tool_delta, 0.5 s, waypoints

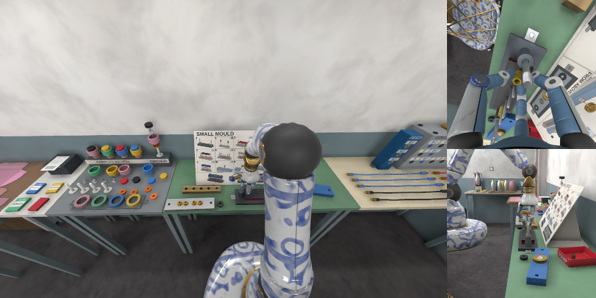R 118 625 439, 0 100 -1, 12 1 99, 11, tips 0 -21 146, 7 4 144, -10 6 145. Base. Camera 701, 0 65 76, 100 0 0

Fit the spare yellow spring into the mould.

R499502510500500500489t500504499i496499498m504498498 B500500500
